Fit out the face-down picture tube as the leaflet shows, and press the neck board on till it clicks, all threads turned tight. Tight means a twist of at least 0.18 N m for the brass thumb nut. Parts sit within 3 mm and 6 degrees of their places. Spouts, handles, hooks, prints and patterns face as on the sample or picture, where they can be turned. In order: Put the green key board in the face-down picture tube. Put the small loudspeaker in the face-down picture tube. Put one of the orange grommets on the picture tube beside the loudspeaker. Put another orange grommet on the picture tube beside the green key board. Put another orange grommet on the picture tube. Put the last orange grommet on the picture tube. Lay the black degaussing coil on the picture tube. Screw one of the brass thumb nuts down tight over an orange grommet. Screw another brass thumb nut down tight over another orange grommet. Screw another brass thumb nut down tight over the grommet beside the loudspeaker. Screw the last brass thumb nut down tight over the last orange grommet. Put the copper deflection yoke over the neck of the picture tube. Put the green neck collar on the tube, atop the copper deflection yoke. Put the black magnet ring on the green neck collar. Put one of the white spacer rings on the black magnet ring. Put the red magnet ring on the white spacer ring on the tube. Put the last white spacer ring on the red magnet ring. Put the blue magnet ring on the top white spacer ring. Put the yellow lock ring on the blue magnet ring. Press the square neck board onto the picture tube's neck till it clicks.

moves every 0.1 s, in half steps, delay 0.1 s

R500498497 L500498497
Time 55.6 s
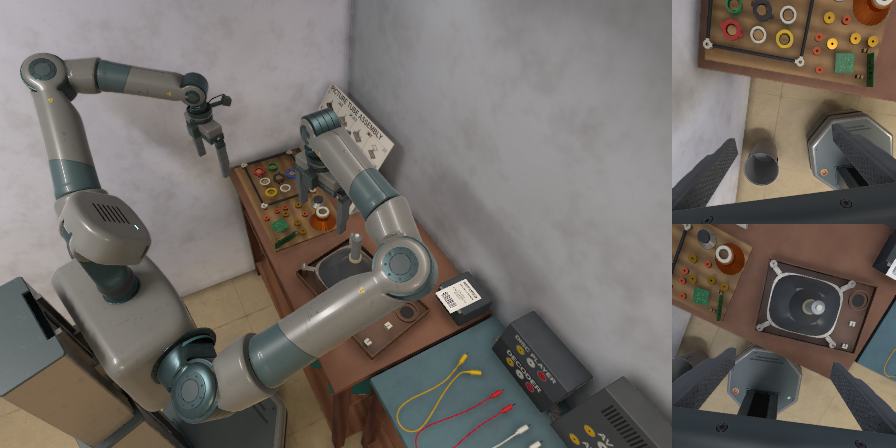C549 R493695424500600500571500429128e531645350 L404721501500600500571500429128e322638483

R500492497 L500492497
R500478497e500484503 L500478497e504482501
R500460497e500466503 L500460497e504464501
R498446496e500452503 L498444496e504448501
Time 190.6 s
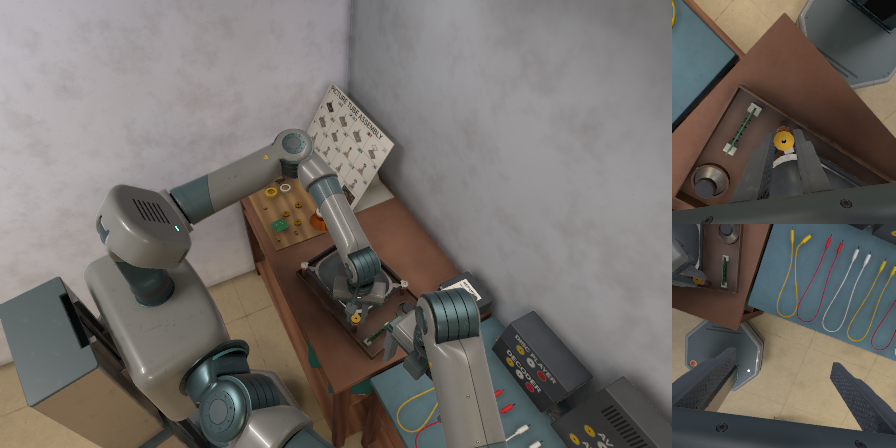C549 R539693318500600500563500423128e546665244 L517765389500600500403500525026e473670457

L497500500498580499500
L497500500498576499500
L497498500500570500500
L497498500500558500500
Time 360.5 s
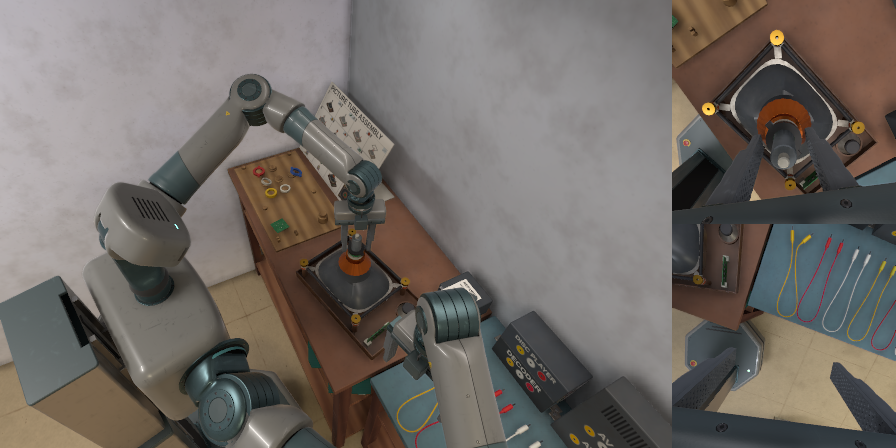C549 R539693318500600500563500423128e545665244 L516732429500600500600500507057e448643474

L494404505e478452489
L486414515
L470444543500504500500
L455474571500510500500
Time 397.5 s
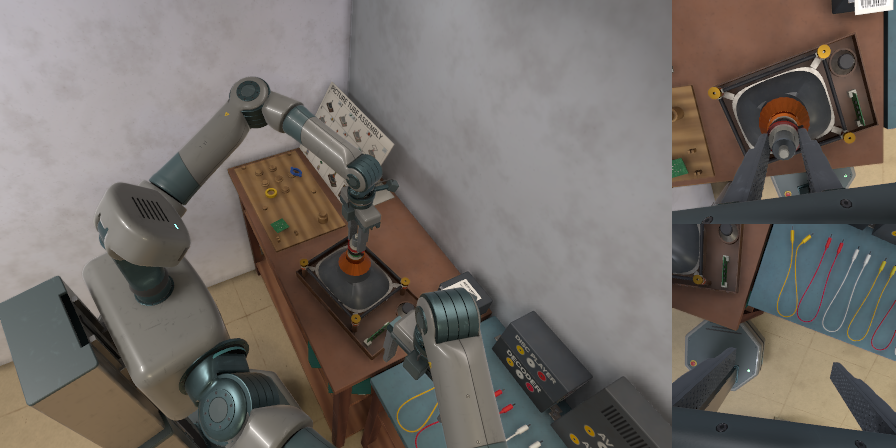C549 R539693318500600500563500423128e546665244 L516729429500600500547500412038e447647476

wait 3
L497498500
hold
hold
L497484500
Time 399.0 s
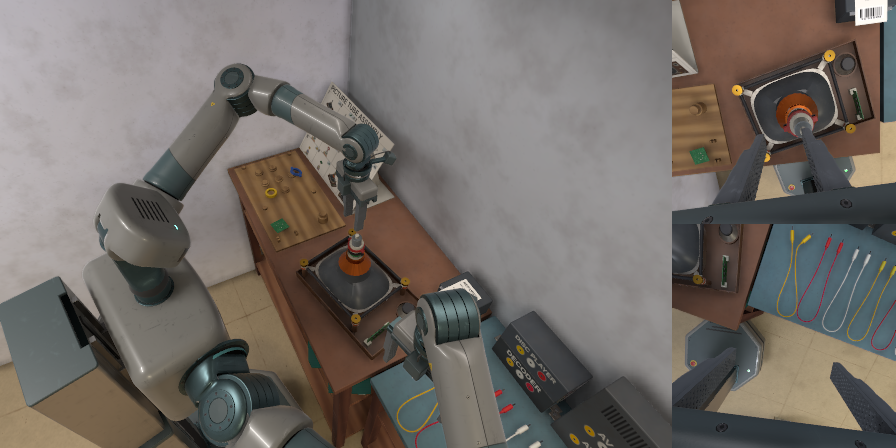C549 R539693318500600500563500423128e546665244 L512712438500600500547500412048e439639478

L446516619502494501524e429518549
L447524618503494502500
L447530618503492502500
L447536618503492502500
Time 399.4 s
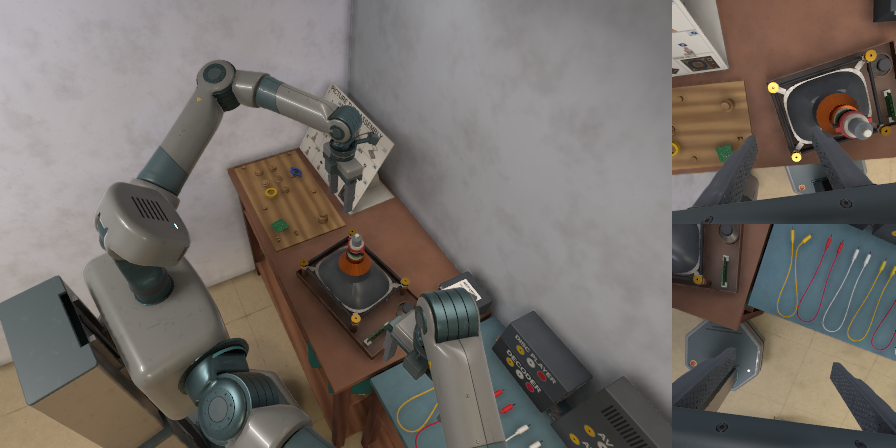C549 R539693318500600500563500423128e546665244 L504715459499600501550501414072e426642487

L448540616502492501500e437534538
L448542616504494501500
L449544615504494501500
L449546615504494501500
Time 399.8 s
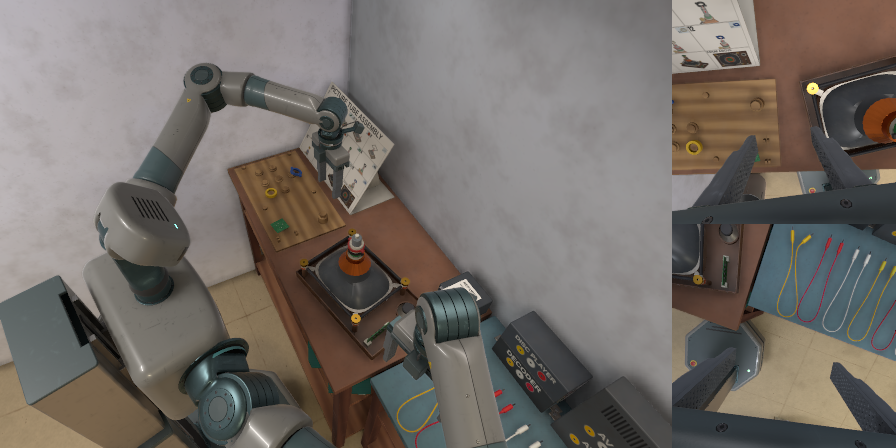C549 R539693318500600500563500423128e546665244 L495722479498600502554503416072e414648494

L449550612502492501500
L450552610502492501500e457534520
L450554610503492502500
L451556609503494502500
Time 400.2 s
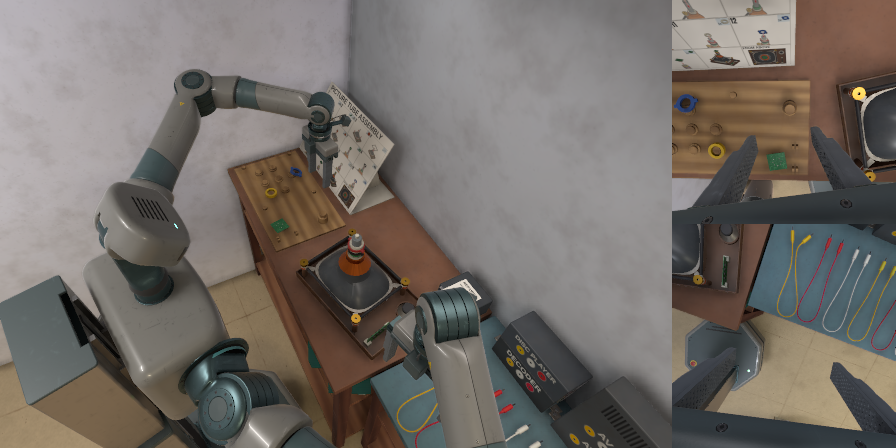C549 R539693318500600500563500422128e546665244 L487731499497600503558504419072e404655499

L451558609504494501500
L454558608504494501500
L453560607504492501500e482538511
L454562605504492501500e486538509
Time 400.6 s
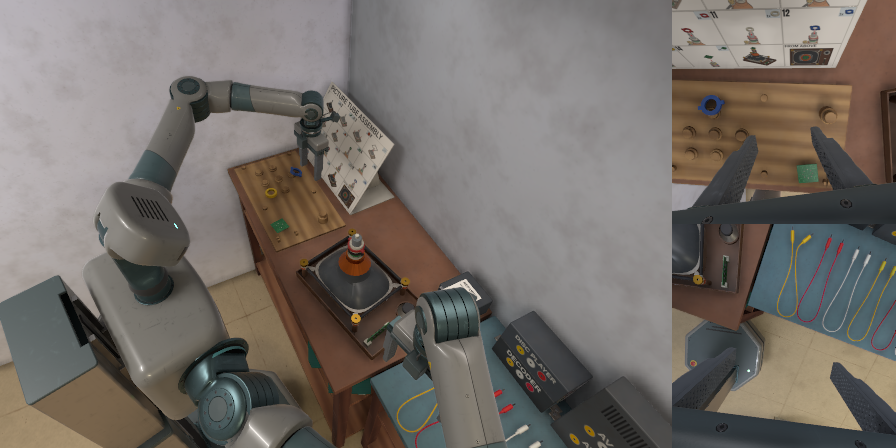C549 R539693318500600500563500423128e546665244 L479742518496600504561506421072e398662502

L452566604504492501500e491540508
L453568603504494501500e497544508
L455570601503494500500e505542506
L456574599503494500500e511550506
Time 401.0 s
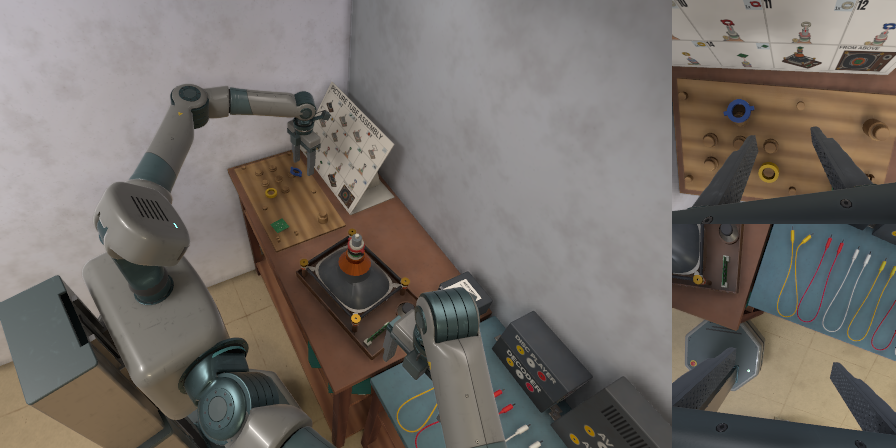C549 R539693318500600500563500423128e545665244 L470755539495600505565507424072e396671504

L457576595504494501500e519552504
L461576586e523554502
L467574575
L477562550503498500500
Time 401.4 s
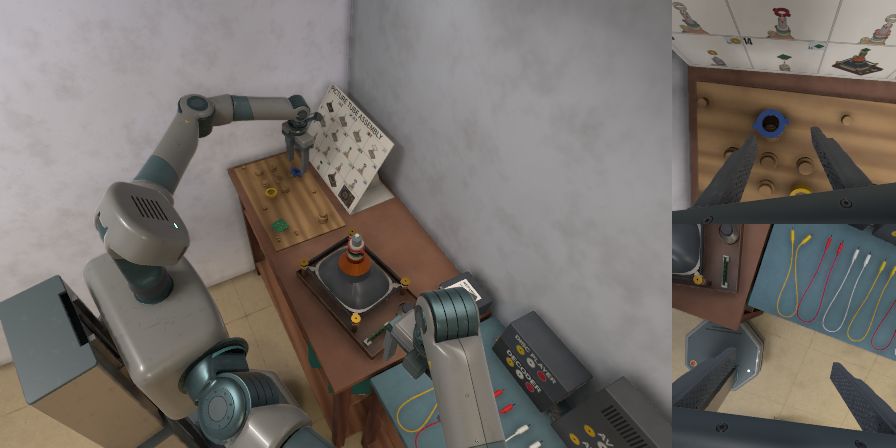C549 R539692318500600500563500423128e545665244 L463769555494600506567509426072e398680504

L487548528
L496526509
hold
L501500498500500500500
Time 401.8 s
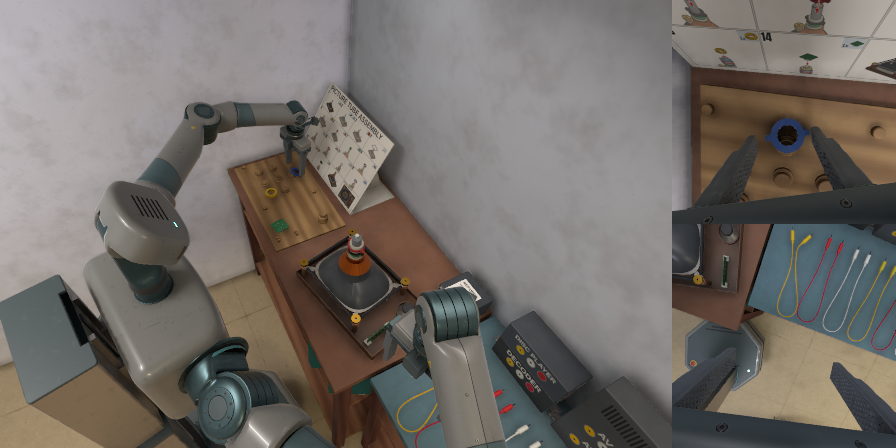C549 R539693318500600500563500423128e545665244 L461775559494600507567509426072e400684504

hold
hold
hold
hold
hold
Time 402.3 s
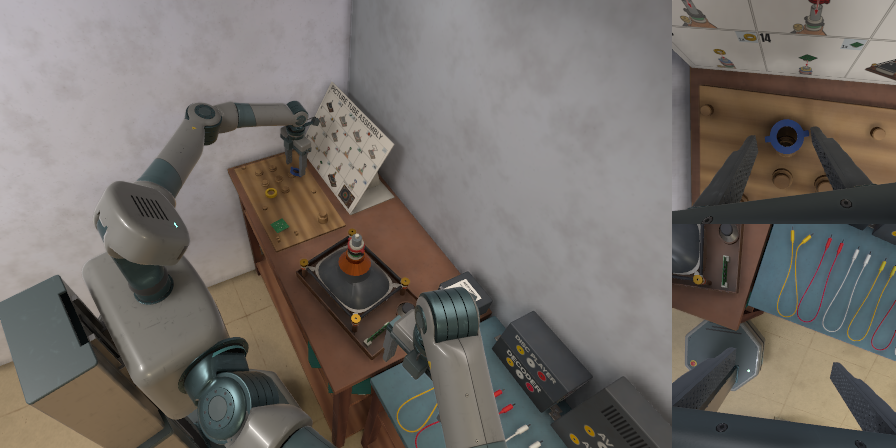C549 R539693318500600500563500422128e545665244 L462775558494600507567509426072e400684504

hold
L500498497
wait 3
L498506496
L498516493502498501500
L498522493
L498522496
